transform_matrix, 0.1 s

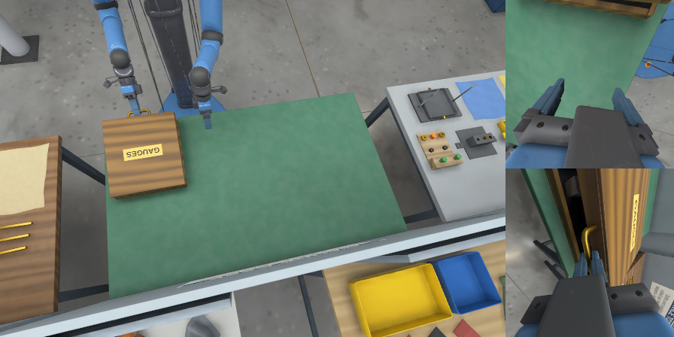R 387 -187 110, 67 1 -74, 74 2 67, 10. L 480 114 134, 20 0 -98, -98 -1 -20, 92. Base. Camera 1100 119 1166, -32 13 -94, 20 98 7
right matrix: -0.021 0.741 0.671 0.387 1.000 0.017 0.013 -0.187 -0.002 0.671 -0.741 0.110; gripper: 0.010
left matrix: 0.007 -0.979 0.204 0.480 -1.000 -0.007 0.000 0.114 0.002 -0.204 -0.979 0.134; gripper: 0.092
base: 0.000 0.000 0.000

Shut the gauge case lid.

right matrix: -0.015 0.745 0.667 0.383 1.000 0.019 0.002 -0.192 -0.011 0.667 -0.745 0.088; gripper: 0.007
left matrix: 0.007 -0.979 0.204 0.480 -1.000 -0.007 0.002 0.113 0.000 -0.204 -0.979 0.134
